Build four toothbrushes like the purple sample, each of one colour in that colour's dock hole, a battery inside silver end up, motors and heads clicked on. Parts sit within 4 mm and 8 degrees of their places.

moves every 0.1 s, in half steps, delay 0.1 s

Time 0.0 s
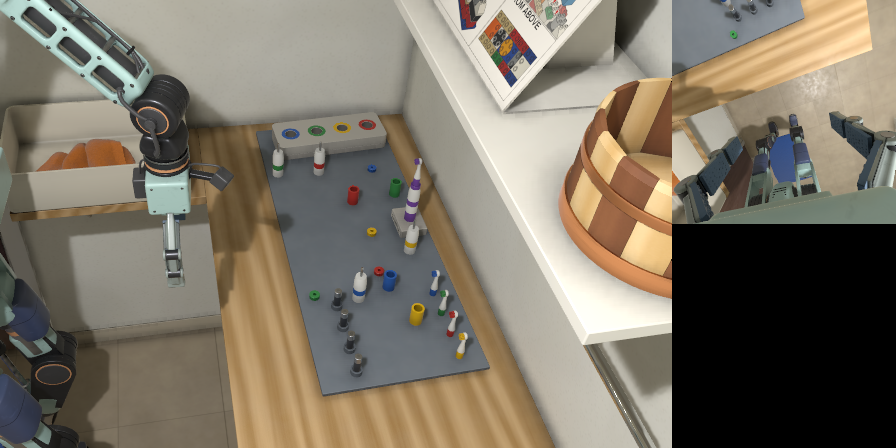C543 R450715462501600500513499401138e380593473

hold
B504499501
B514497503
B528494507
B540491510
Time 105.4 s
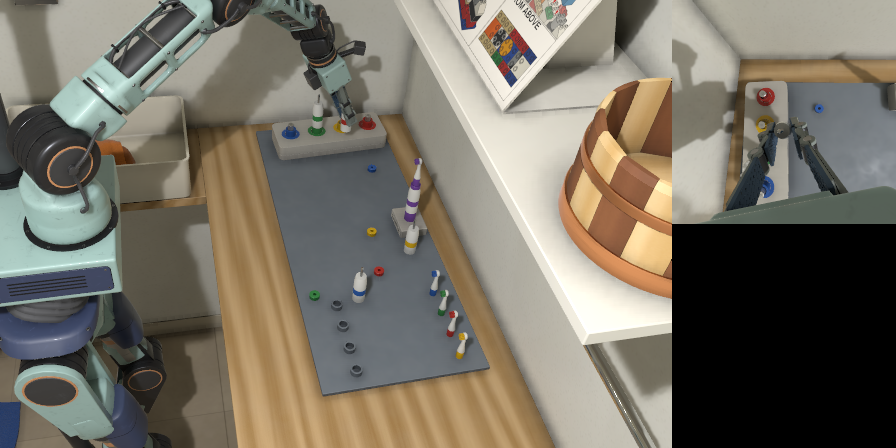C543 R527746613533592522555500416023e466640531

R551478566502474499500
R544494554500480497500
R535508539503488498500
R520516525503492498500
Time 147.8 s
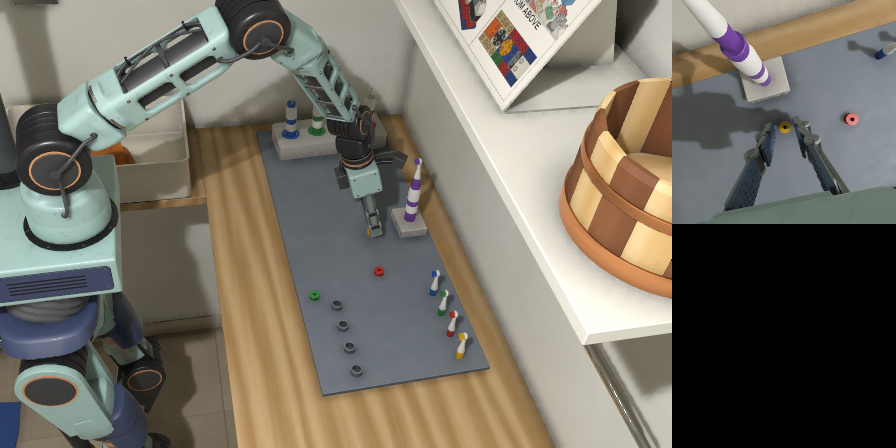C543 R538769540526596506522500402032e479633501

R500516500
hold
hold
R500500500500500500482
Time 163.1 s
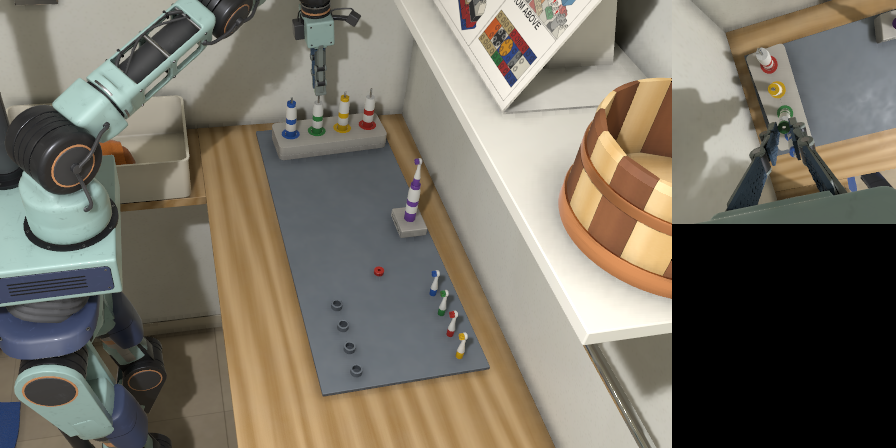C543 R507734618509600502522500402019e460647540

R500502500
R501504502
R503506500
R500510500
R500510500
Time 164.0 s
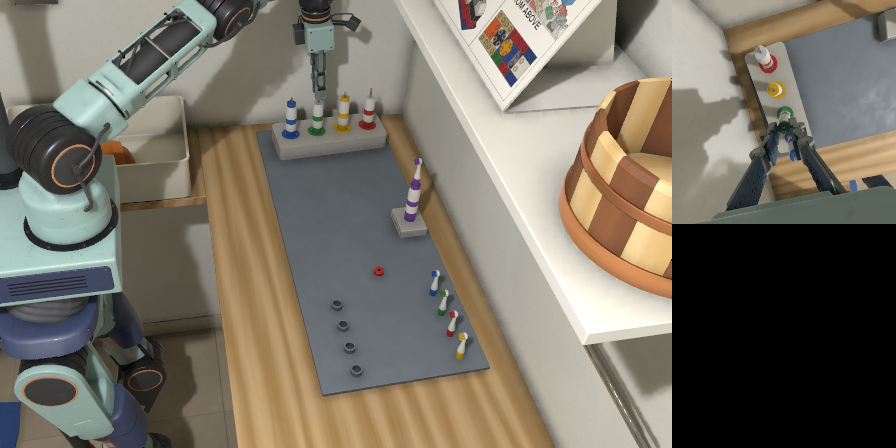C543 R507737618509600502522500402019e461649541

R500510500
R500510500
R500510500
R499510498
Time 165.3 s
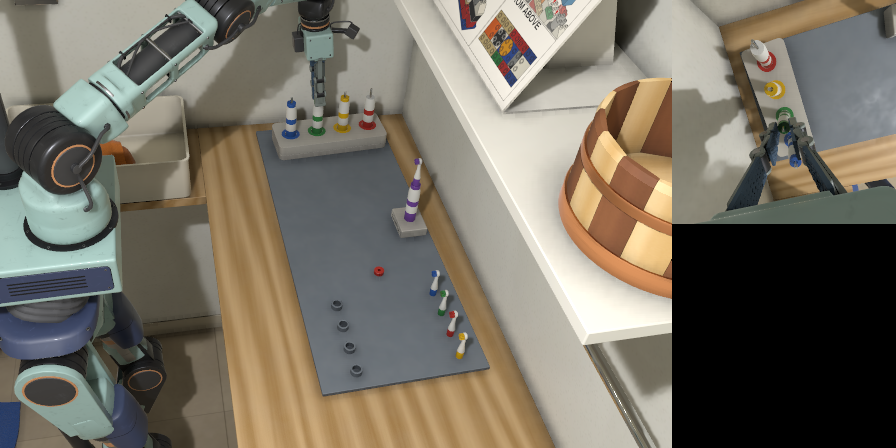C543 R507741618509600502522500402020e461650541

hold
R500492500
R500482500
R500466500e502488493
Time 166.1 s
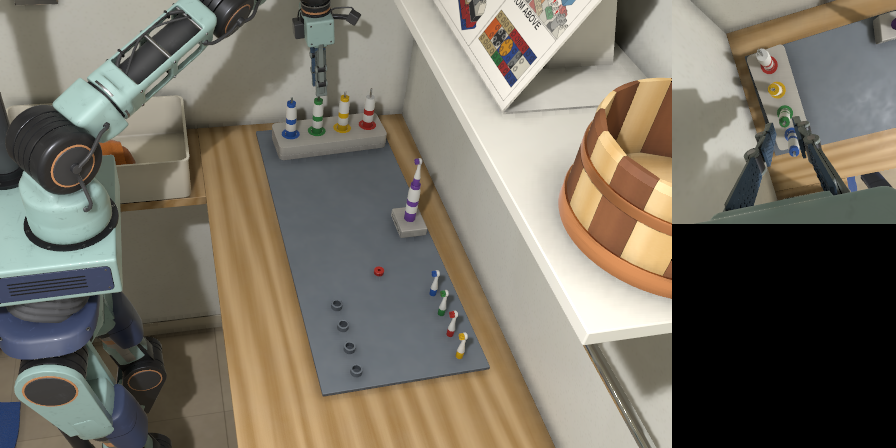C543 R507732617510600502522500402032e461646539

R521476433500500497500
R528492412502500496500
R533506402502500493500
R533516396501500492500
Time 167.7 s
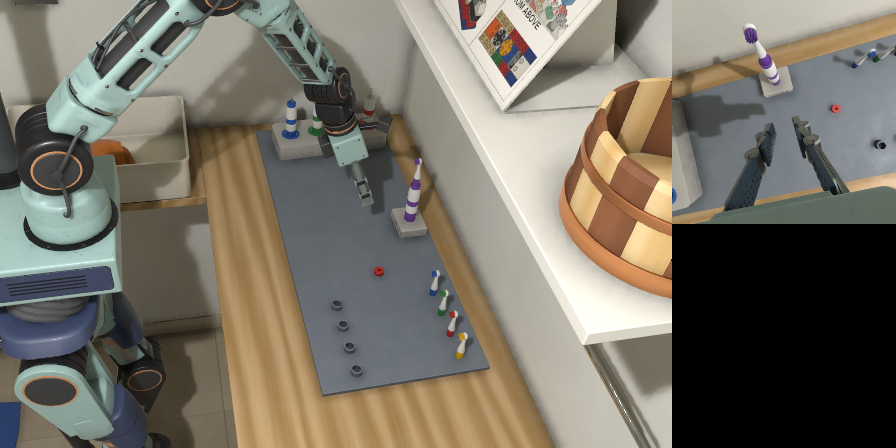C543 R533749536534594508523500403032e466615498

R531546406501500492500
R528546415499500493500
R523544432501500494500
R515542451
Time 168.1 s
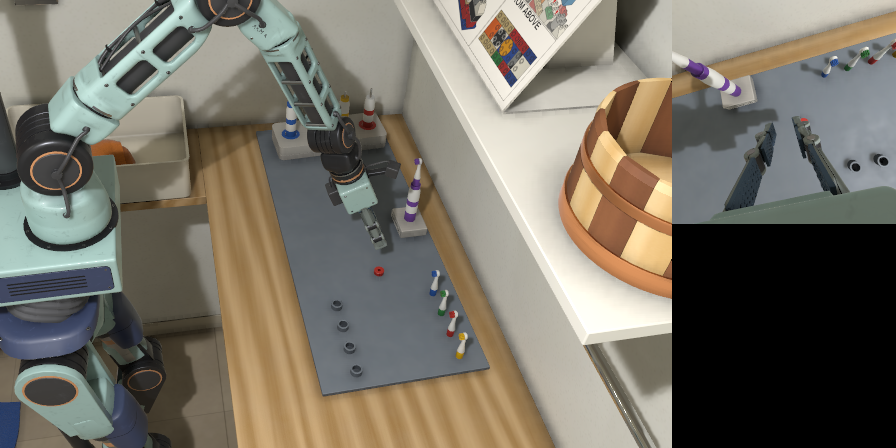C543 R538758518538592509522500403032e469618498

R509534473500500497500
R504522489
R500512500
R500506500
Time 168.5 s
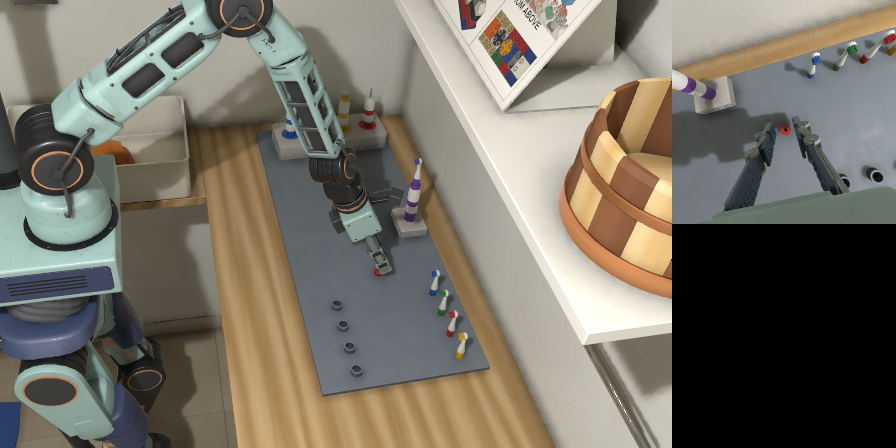C543 R540766511540591510523501403032e473624501

hold
hold
hold
hold
R500506503
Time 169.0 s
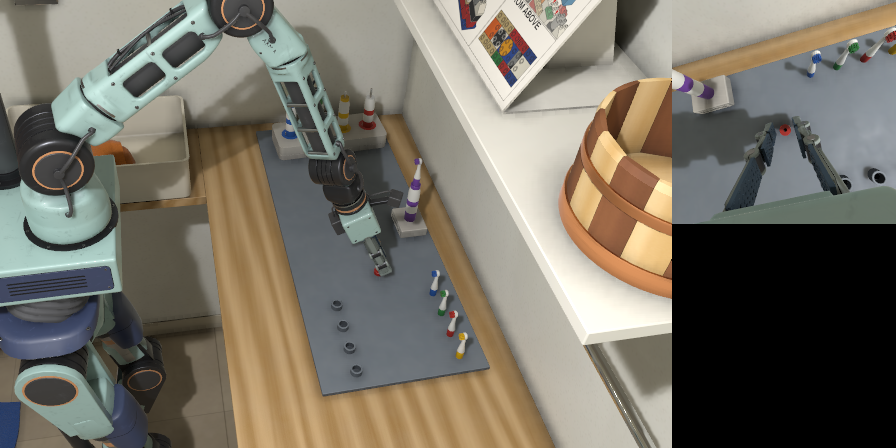C543 R540766511540591510522500403032e473625502

R500512503
R500518503
R500520500e504518522
R500516500
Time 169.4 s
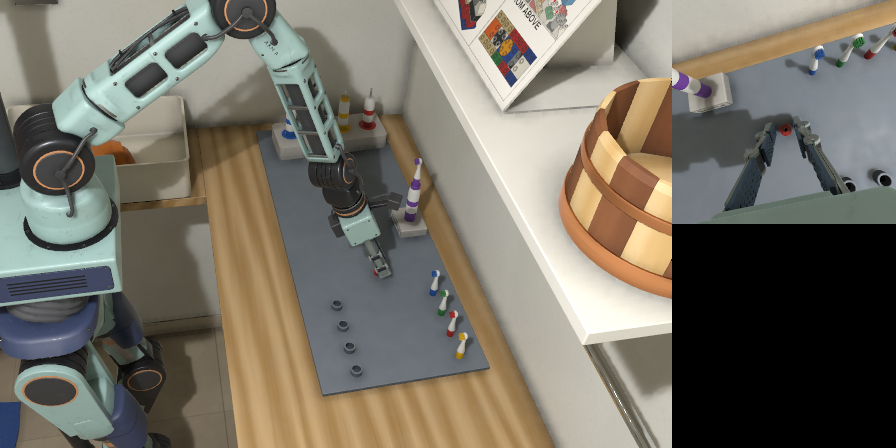C543 R540770511540591510522500403032e474627505

R500508500
hold
hold
R498500501500500500482
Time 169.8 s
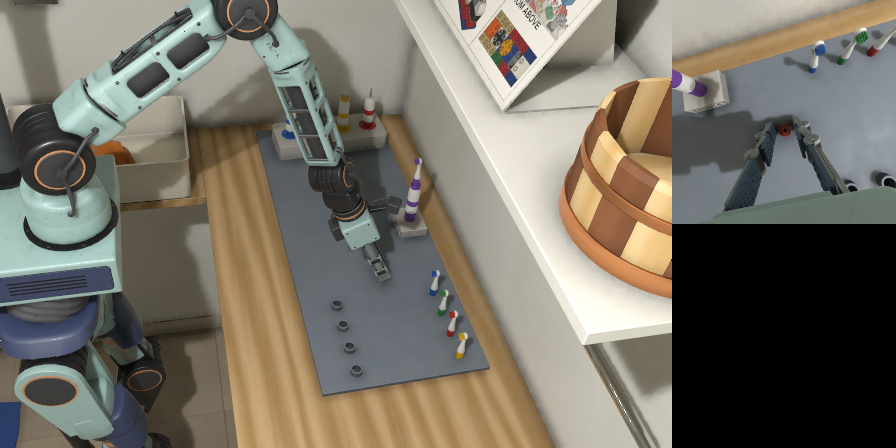C543 R540771511540591510522500403032e474628506

hold
hold
hold
hold
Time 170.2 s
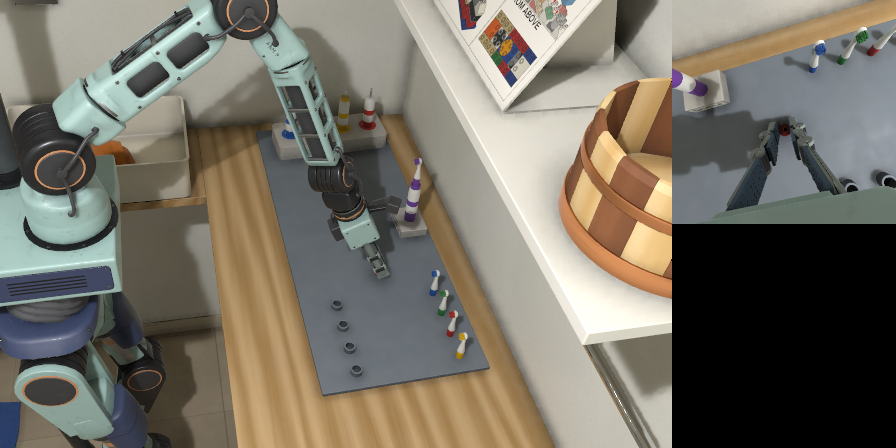C543 R540771511540591510522500403019e474628506

hold
R501490502
R501478504500498500500
R499464518
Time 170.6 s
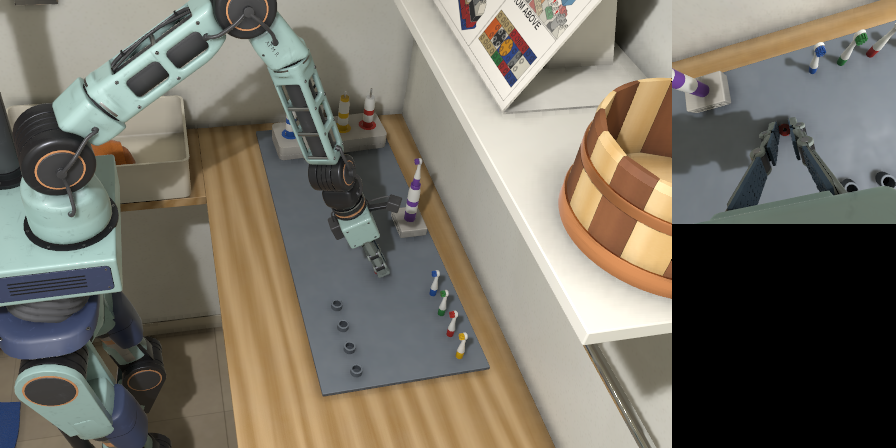C543 R540769512540591510523500403019e473626505

R498454537500496500500
R497450565500492500500
R498450585500490500500
R498454595500490500500
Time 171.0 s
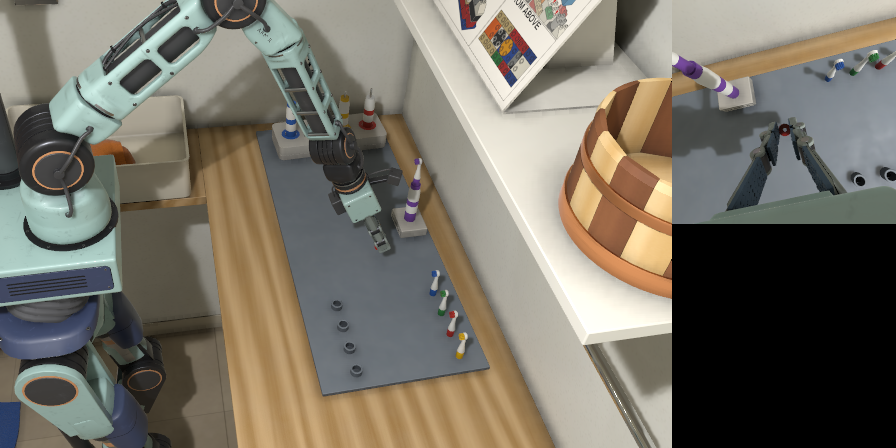C543 R540758525540591512528500404019e469620501

R497454601501488502500
R495456602501486502500e501496484
R498456602500484500500e502500493
R497458601502484499500e502506503
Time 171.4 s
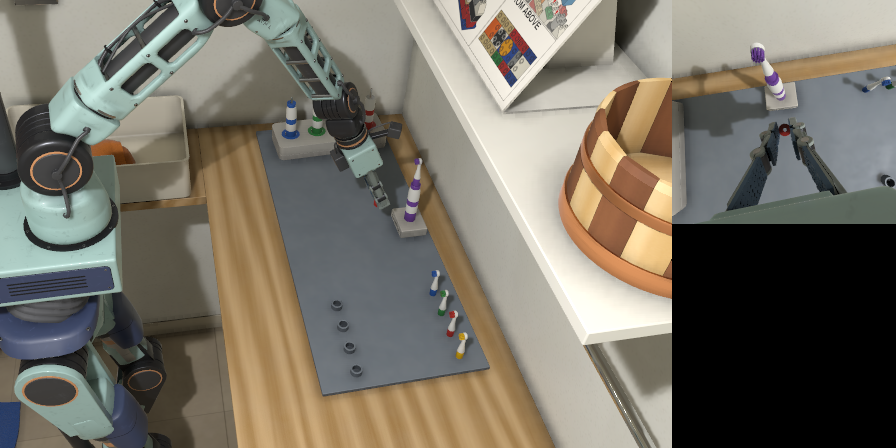C543 R539748547538591515537500407019e469619499

R495458602502484499500e505508509
R497458604500484500500
R498458605500484500500
R497462604503484500500
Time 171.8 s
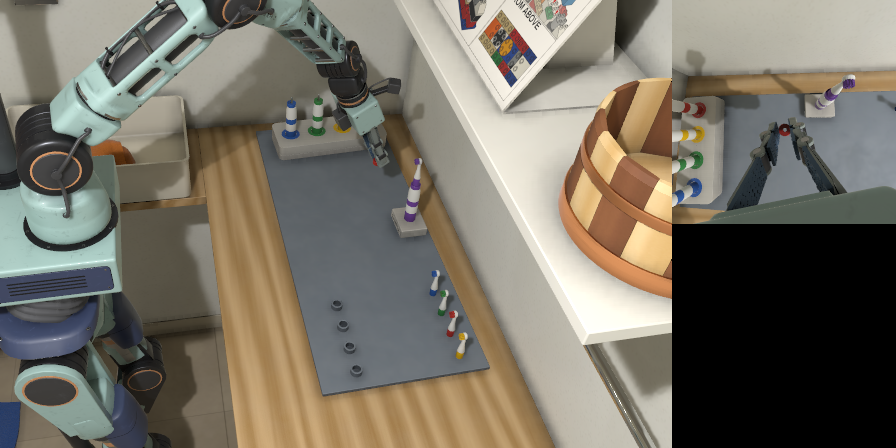C543 R539739569536591519548499412019e470621502

R497462604503484500500
R497462604502484499500
R497466604502484499500
R495470608502486499500
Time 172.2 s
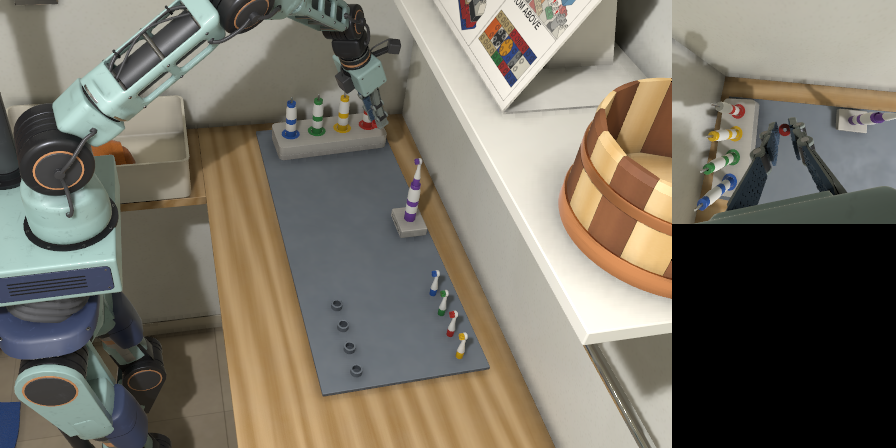C543 R539732589534591523557500418019e471626508

R496474606502488499500
R496482609502488499500
R498494605500488497500
R498510590500492497500
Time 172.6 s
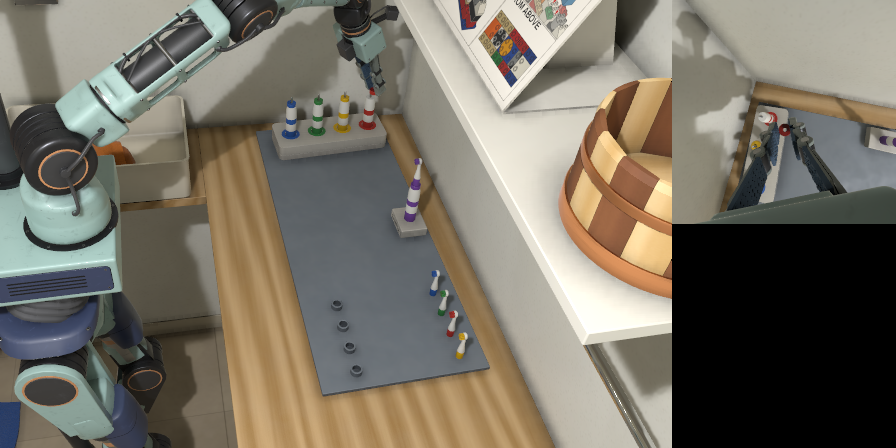C543 R538727613531591526565500424019e472637520

R500520568502494499500
R500526543
R500526520502498499500
R502516506
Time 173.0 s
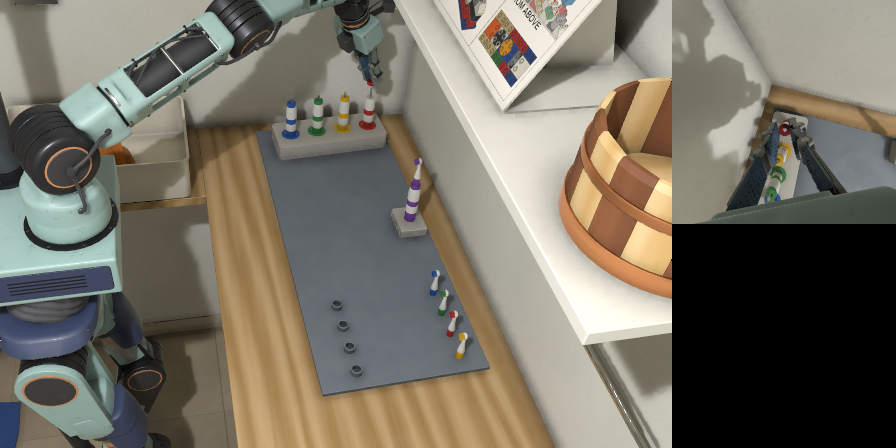C543 R538732626530591528568500426019e470652533

R503508500
hold
hold
hold
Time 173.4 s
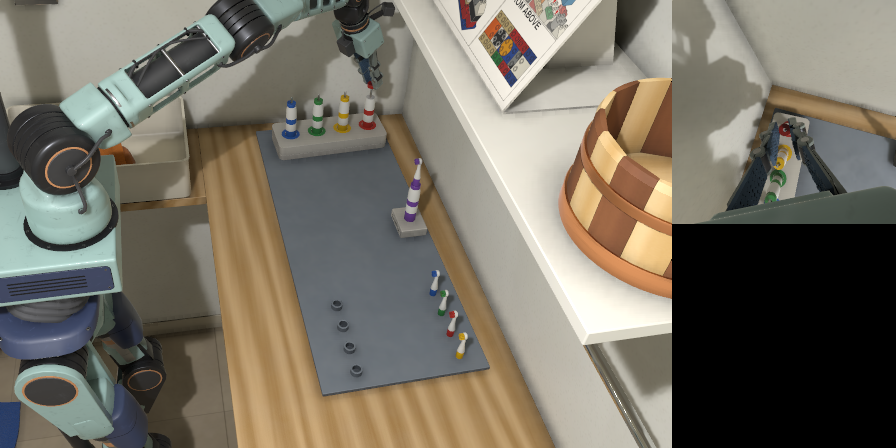C543 R538733626531591528568500426019e470654534

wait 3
R500502500
R500506500
R500510500
R498510501
R498510501
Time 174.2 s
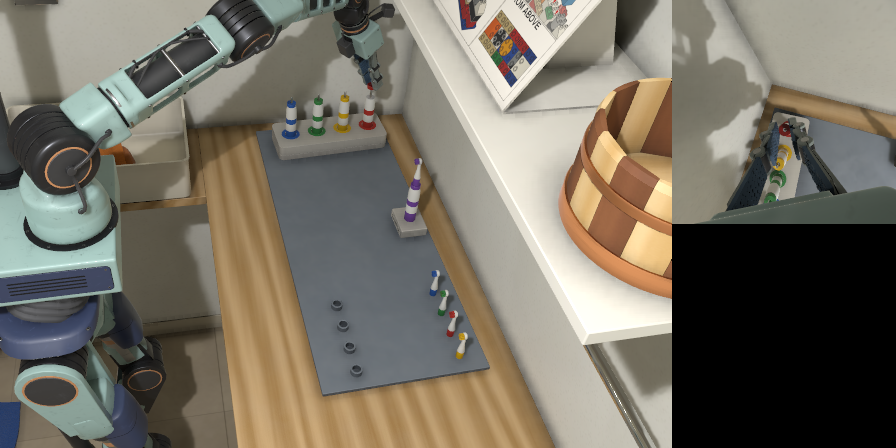C543 R538735626531591528568500426019e470654534

R500510500
R502510499
R502510499
R500512500
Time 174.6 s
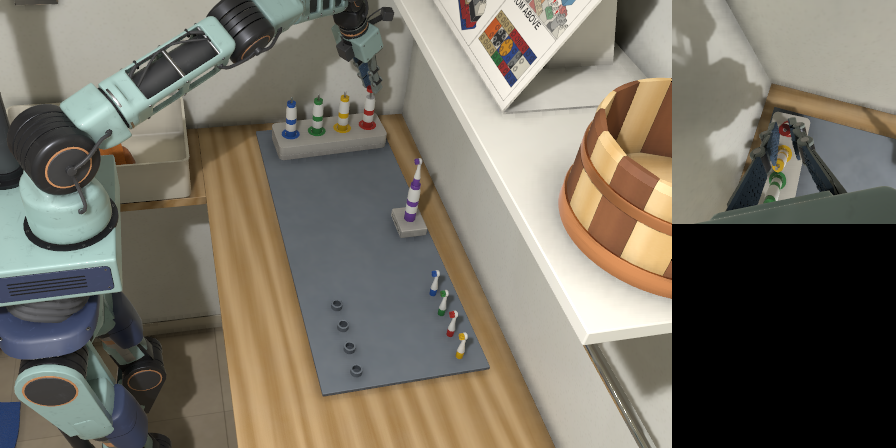C543 R538737626531591528568500427019e470655534

R500512500
R500510500
R500510500
R500510500
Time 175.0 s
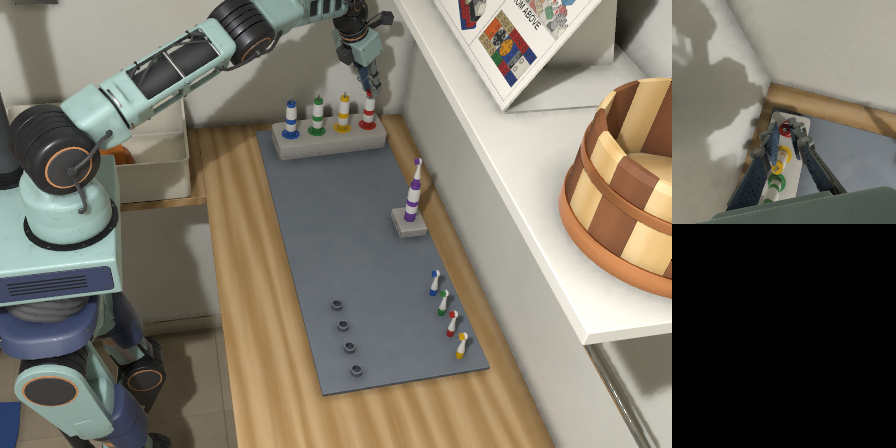C543 R538739626531591528568500427019e470657534

R500508500
R500506500
Re505506496
hold
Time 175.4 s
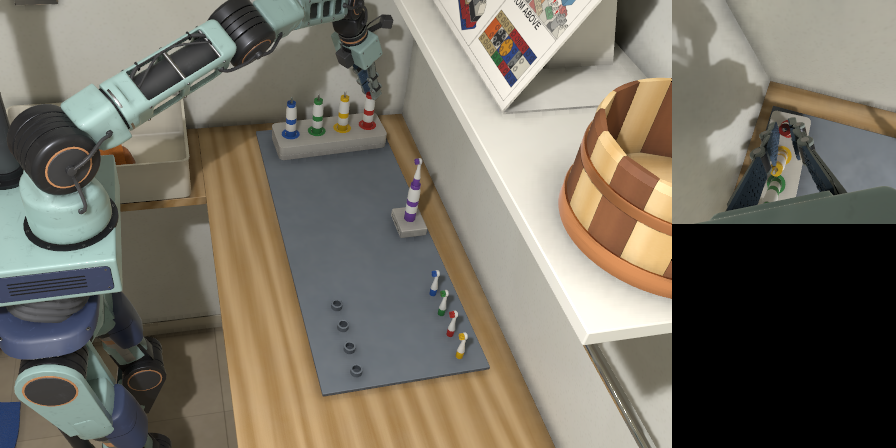C543 R538741626531591528568500427019e470657534

hold
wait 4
R498502501
hold
hold
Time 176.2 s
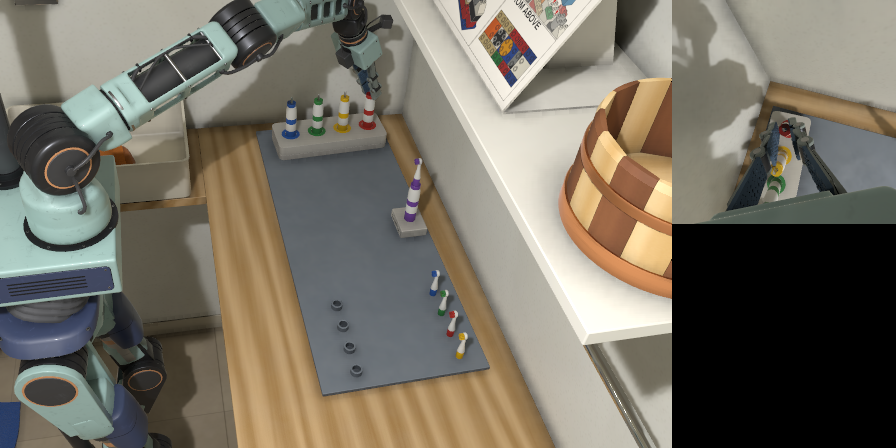C543 R538741626531591528568500426019e471658534

hold
R500502500500500500513
hold
hold
hold
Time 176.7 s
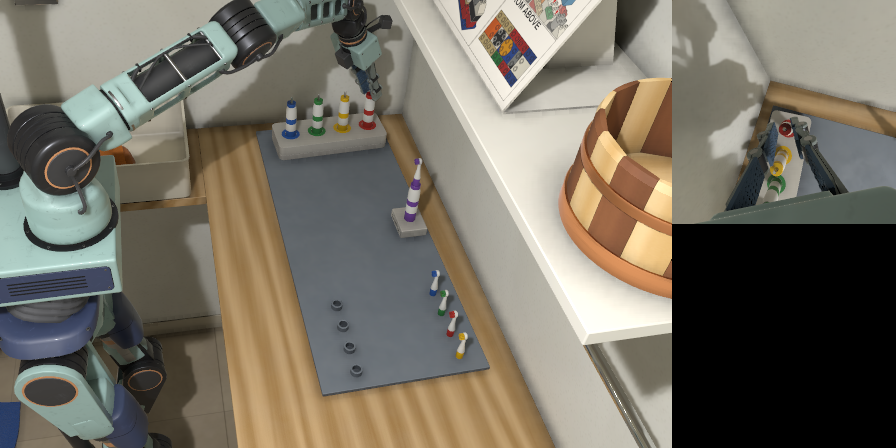C543 R538741626531591528568500427031e471657534

R500494500
R500484500
R498468497
R495452491500502500500
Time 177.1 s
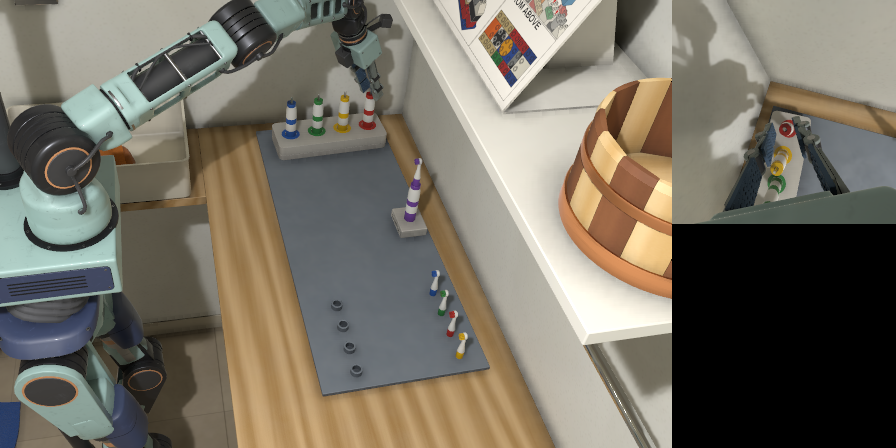C543 R538739626531591528568500426032e471655533

R493446475
R493450452500504500500
R495462425500506500500
R498476406502508499500
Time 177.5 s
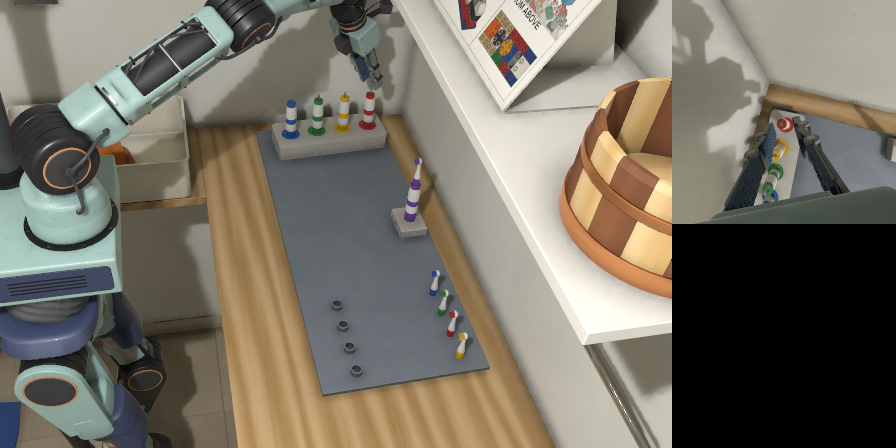C543 R536728618532591528566499425032e471639524

R502488395500508497497
R506496390499508498500e497434427
R508502390500510500500e497448431
R511506390500510500500
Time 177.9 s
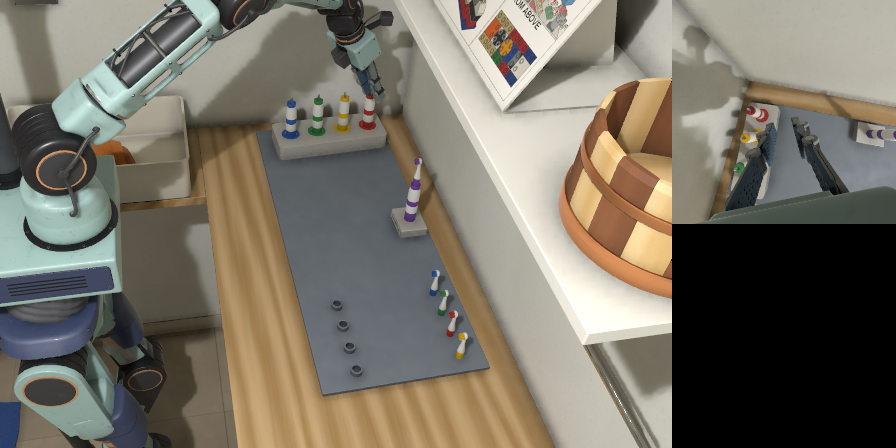C543 R537726595536589526561499421029e469624508

R514508391500510500500
R516508394500512500500
R518512393499512498497
R521512393500512497500
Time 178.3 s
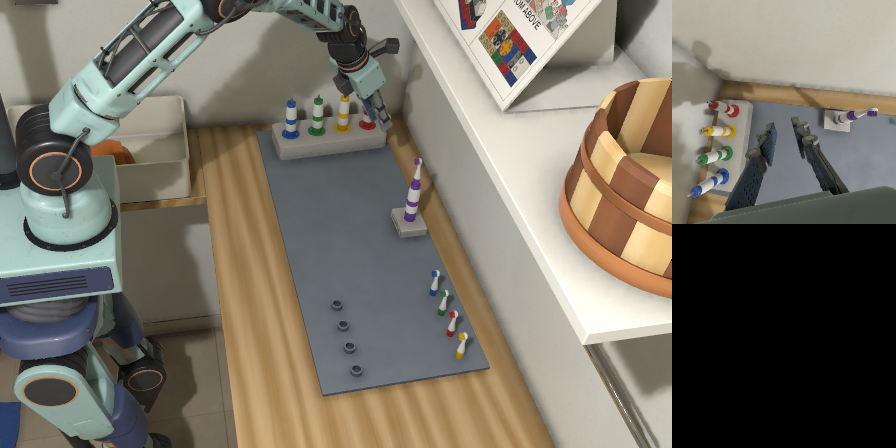C543 R540727571539589524554499416029e466615497

R522512394500512497500
R524514393500512497500
R525514392500512497500
R526516394502514499500e501492456
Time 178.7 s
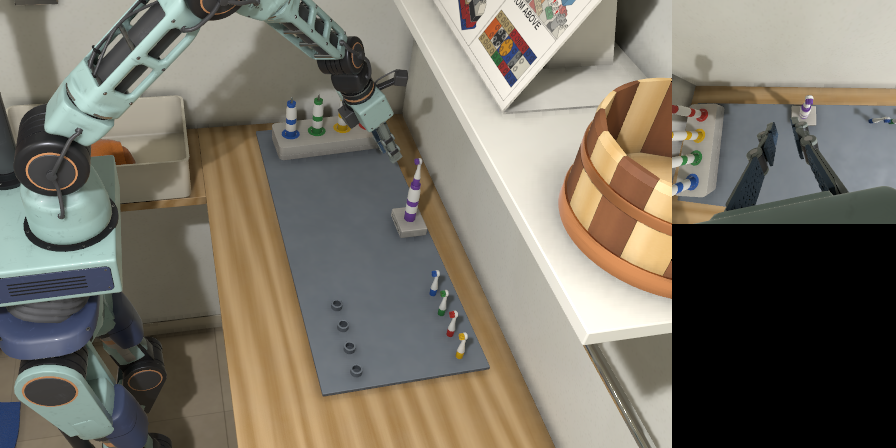C543 R544730551543588522548499412026e464612491

R528516395502514499500e506498455
R529518394500512497500
R531516396500510497500
R532518397500512497500
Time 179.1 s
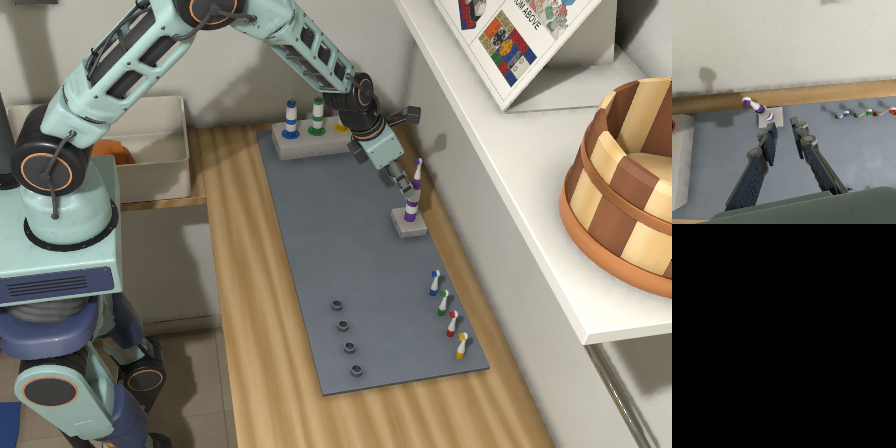C543 R550734525547587518538499408026e465611479

R536518396500512497500
R537520398500510497500
R539520397500510497500
R541522400502510499500
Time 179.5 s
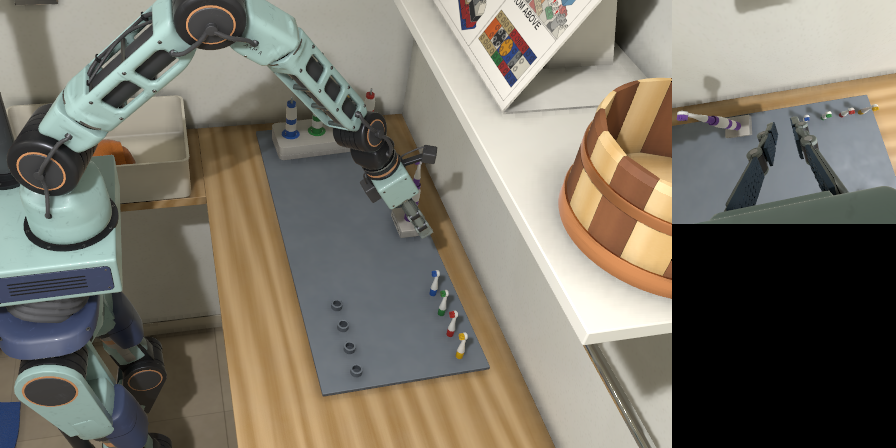C543 R557738502550586515530499405026e468614469

R544524403502510499500
R546528406500508497500
R545532417500508497500
R538538435
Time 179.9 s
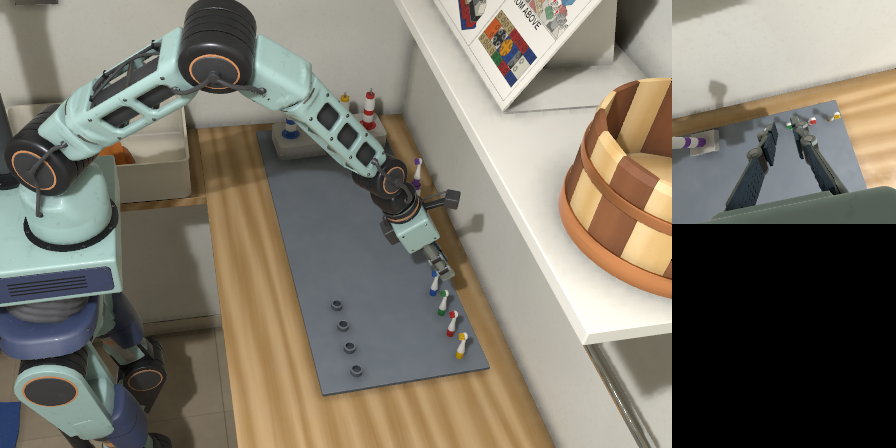C543 R567744481551585512524500403026e473623454

R530538457499504498500
R517534479
R506522495
R502510499
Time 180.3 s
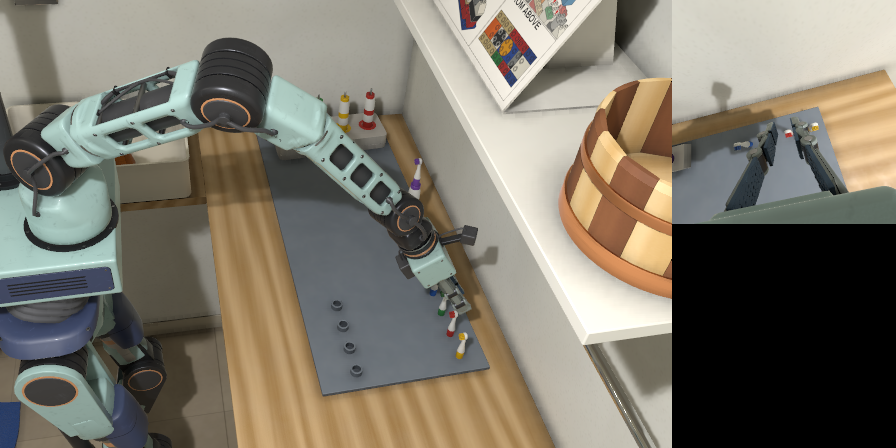C543 R572752473552585511522499402026e477630451

R502502499
hold
hold
hold
R500508500
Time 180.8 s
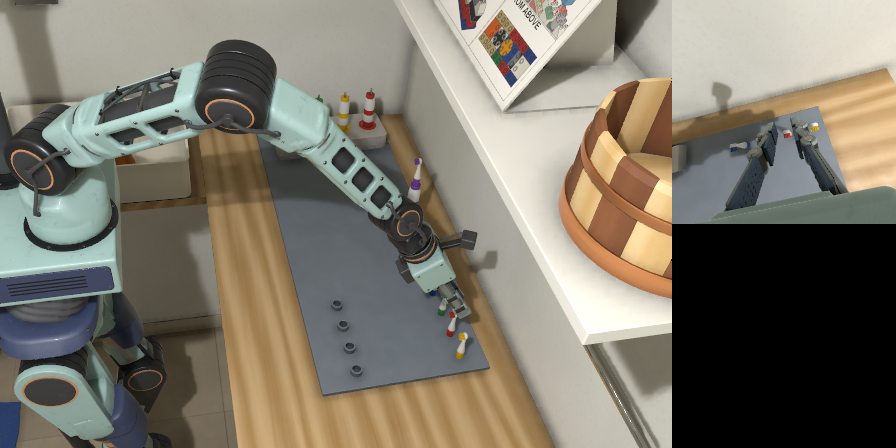C543 R572752473552585511522499402026e477630452

R501518502
R503534500
R500546500
R500558500
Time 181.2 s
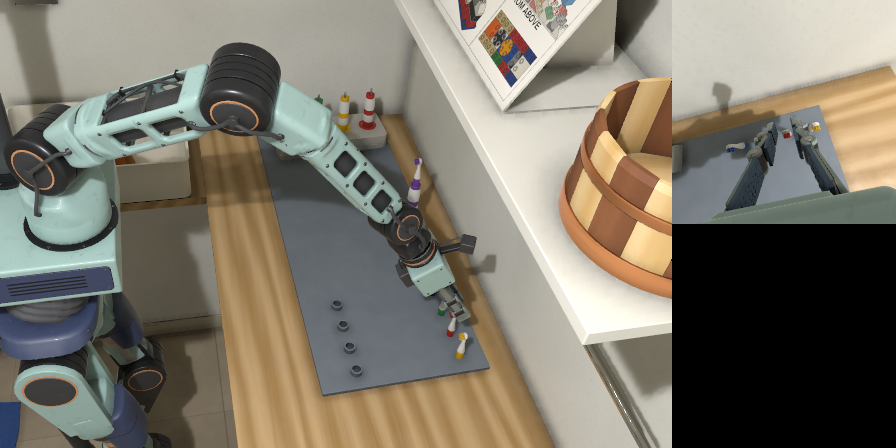C543 R573756473552585511522499402026e479632453

R500562500
R500550500
R500534500
R499518498
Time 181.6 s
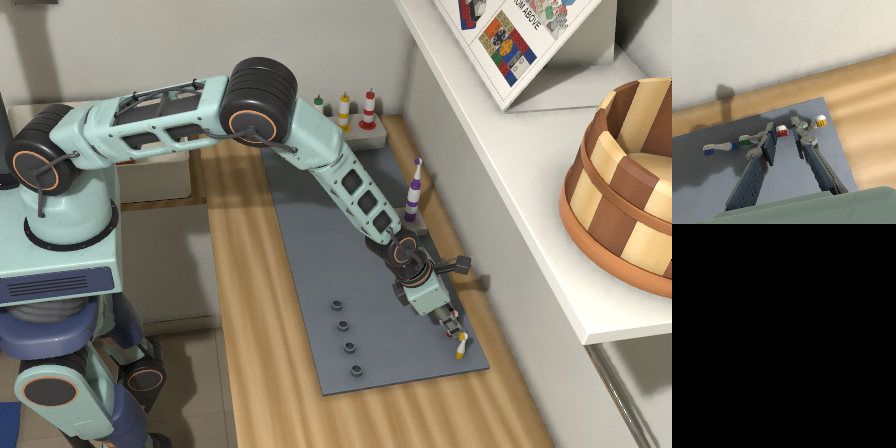C543 R573769473552585511522499402026e485640458

R500508500
hold
hold
hold
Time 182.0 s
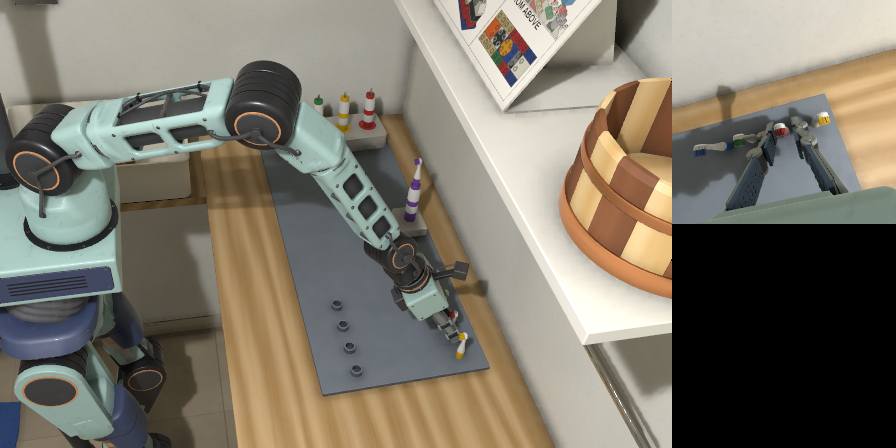C543 R573771473552585511522499402026e485641459

R500500500502500499474
hold
hold
hold
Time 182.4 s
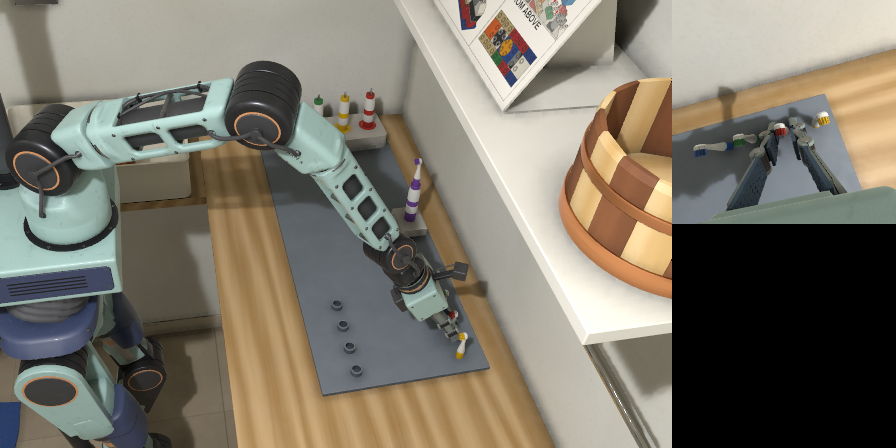C543 R573771473553584512522500402014e485641459

hold
hold
hold
hold
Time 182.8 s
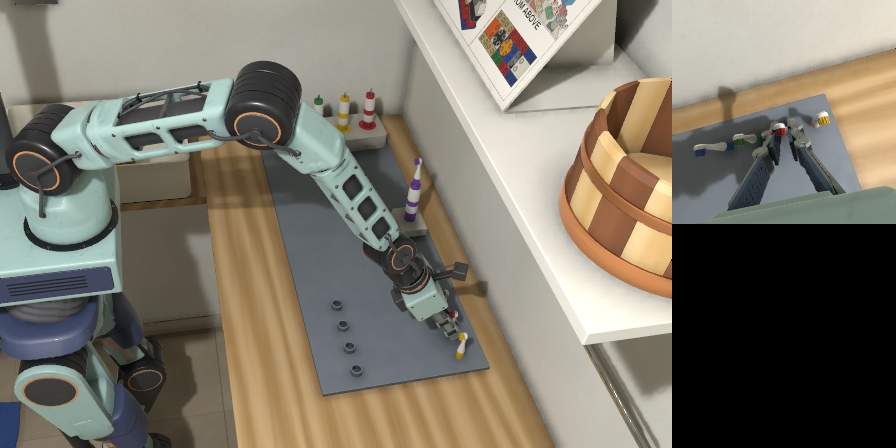C543 R573771473553584512522500402013e485641459

R500490500
R500478500
R500460500
R498442501
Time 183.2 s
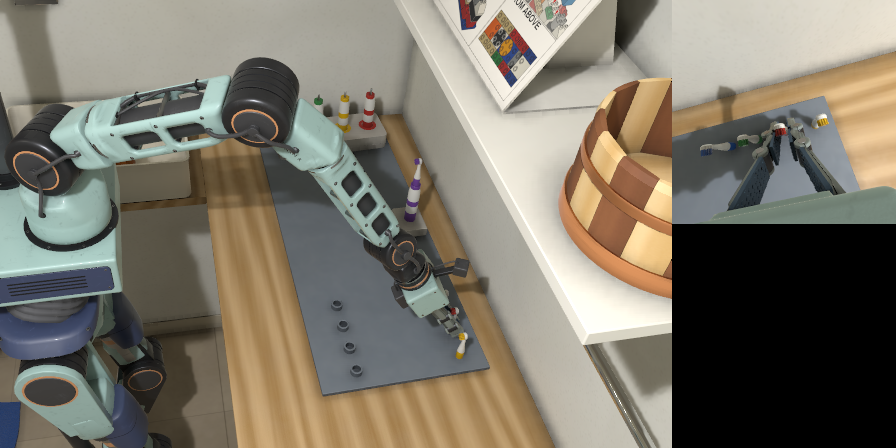C543 R573768473553584511521500402013e484639458

R493428511
R487422520
R477426543
R466436561
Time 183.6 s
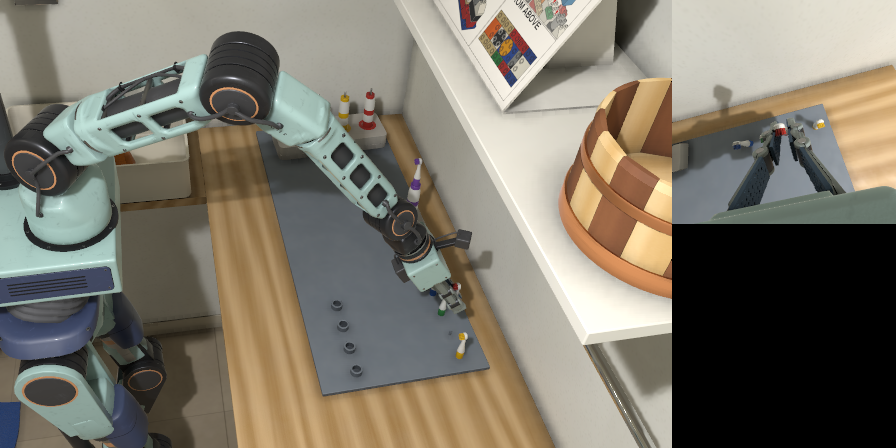C543 R570750478553584511521500402013e476626458

R461448578
R459458585
R458466590
R459470595
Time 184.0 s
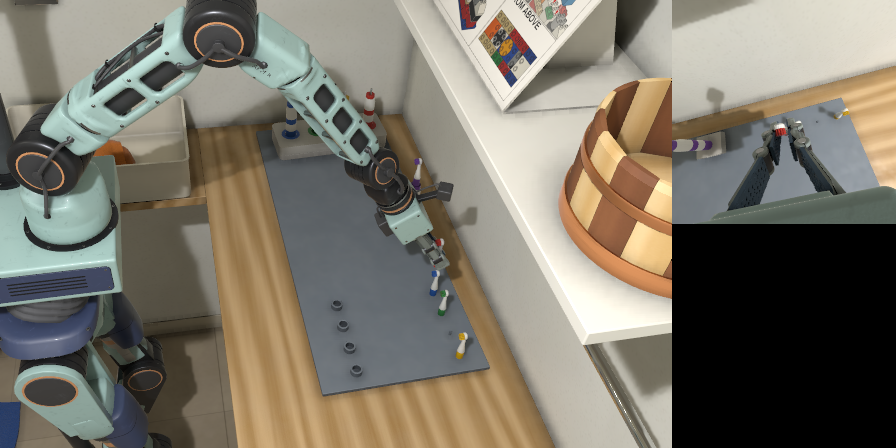C543 R561740496553584512522500402013e469615475

R461476596
R462480598
R465482598
R466482600e467490568
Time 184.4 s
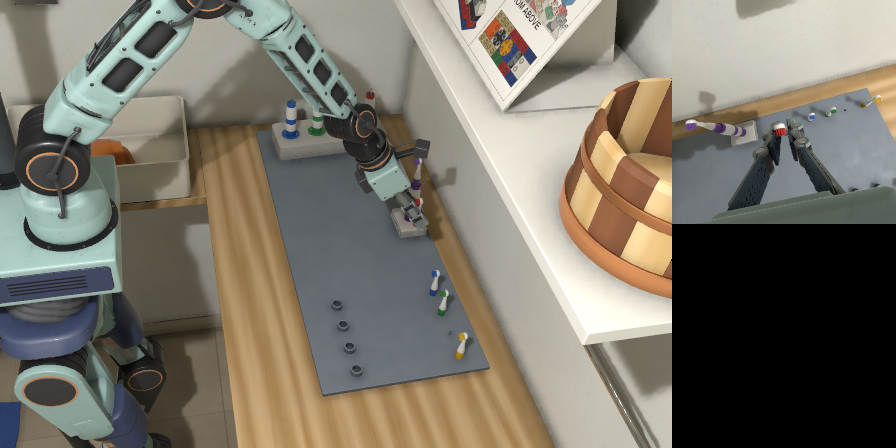C543 R554736515553584512522500402013e463611489

R467484601
R470486602
R473488602
R474490601
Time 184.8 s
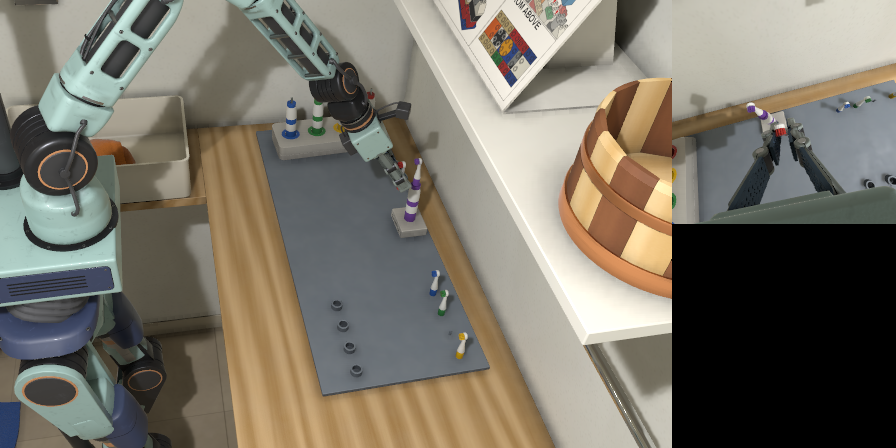C543 R546732540553584512521500402013e455609507

R475490602
R475490605500498500500
R478492606
R479494604
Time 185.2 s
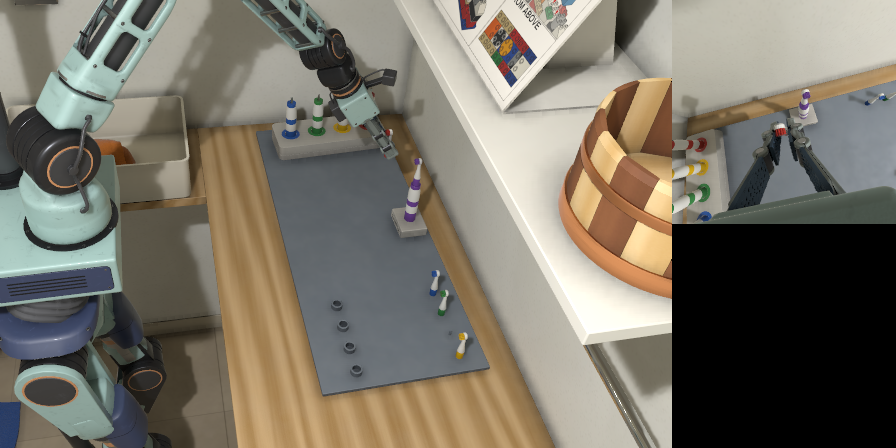C543 R541730562552584512522500402013e451612518

R482494605e496526541
R485494605
R489494604
R488496608
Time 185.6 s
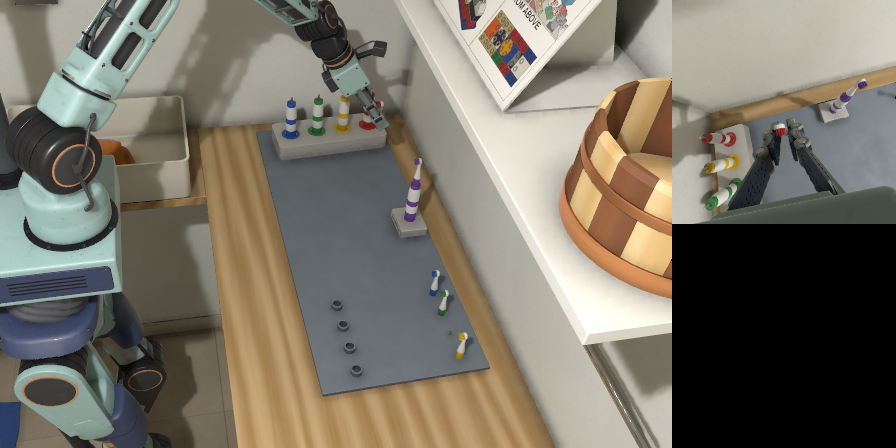C543 R538728586552584511522500402013e450619527

R489500607
R494500606
R496504606
R499506604
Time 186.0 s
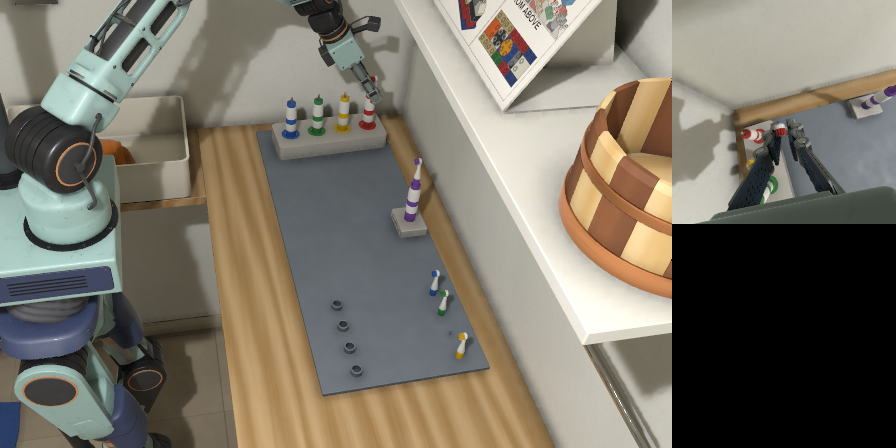C543 R537729609552585511522499402013e452632538

R501512590
R505514575
R504516550
R504516528
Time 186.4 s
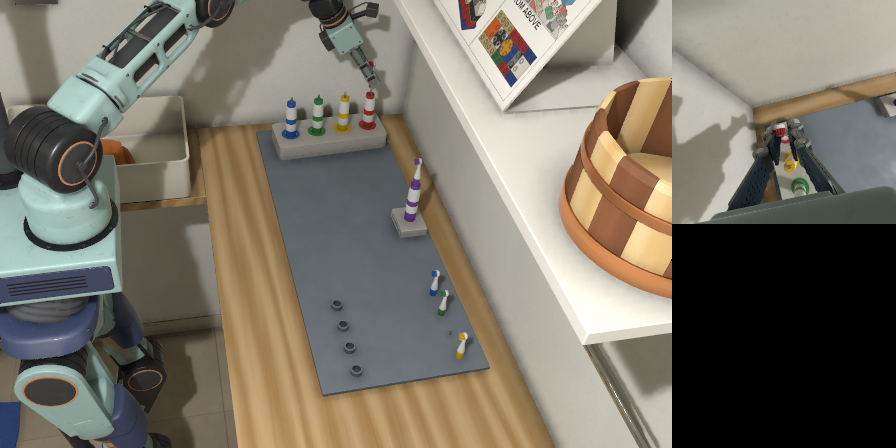C543 R537732625552584511522499402013e453650547

R501510512
R501506504
hold
hold
